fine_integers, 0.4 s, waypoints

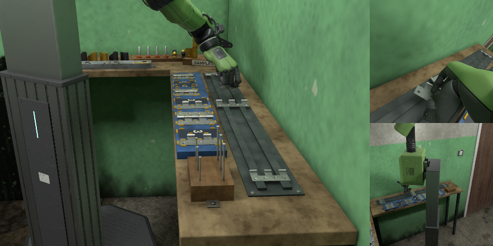R 229 -472 45, 24 -5 -97, -47 -88 -7, 7, tips 18 31 107, 18 61 109, 6 44 64, -10 42 58. Base. Camera -914 -932 406, 81 45 -37, 48 -88 0
22894,-47163,4468,-30153,7686,-3820,680,1758,3100,10677,1813,6123,10869,642,4437,6421,-990,4202,5783,0,0,0

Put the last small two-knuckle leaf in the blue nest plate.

22369,-45988,5544,-29744,-2896,-2978,0,1748,3376,10527,1811,5682,10624,643,4439,6412,-988,4205,5775,3,0,3
